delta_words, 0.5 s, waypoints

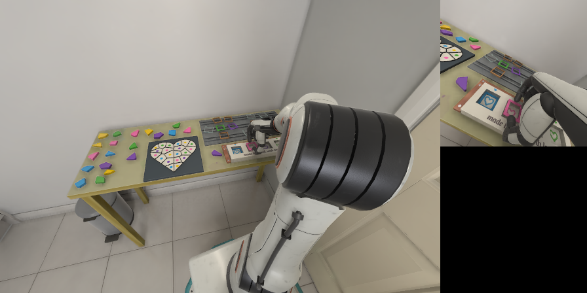R 157 567 587, -17 98 -3, -21 0 98, 24, tips 24 35 155, 24 98 157, 9 63 97, -14 58 86, -30 57 78. Base. Camera 603, 0 69 72, 100 0 0

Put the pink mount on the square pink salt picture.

R down 8 near 1 tipaway 0 close 3t500501499i500498499m500500500r500500500l500500500 B500500500
